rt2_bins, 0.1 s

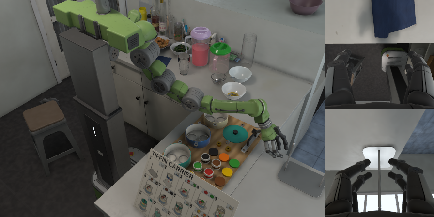R 257 -872 110, 5 -60 -80, 100 8 0, 41, tips 18 -29 147, 18 29 147, -18 29 147, -18 -29 147. L 459 263 151, 0 0 -100, 0 -100 0, 126, tips 18 74 147, 18 -74 147, -18 -74 147, -18 74 147. Base. Camera -800 -1130 1253, 54 52 -66, 66 -75 -5

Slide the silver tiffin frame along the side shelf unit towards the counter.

0 129 120 124 128 128 128 187 128 130 128 128 127 128 128 127 128 128 129 128 128 128 128 128 128 128 0 128 128 128 128 128 128 128 128 128 128 128 128 128 128 128
